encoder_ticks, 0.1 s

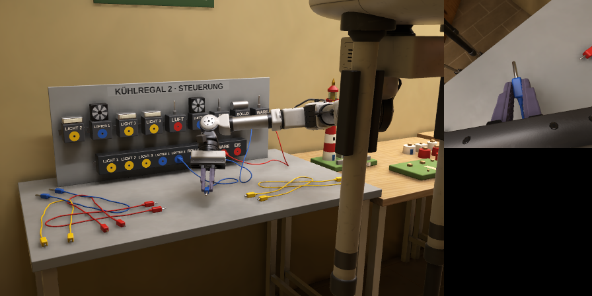R joints 27 79 -95 88 120 -84 -92, 643 245 62, -56 33 -76, 50 86 0, 14. Torso joints 684. Base. Camera -535 809 508, 86 -45 -24, -46 -89 0
2354,2946,965,3047,3415,1088,1000,14,684,0,0,2048

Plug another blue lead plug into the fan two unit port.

2416,2961,994,3094,3421,1139,1122,0,685,0,0,2048
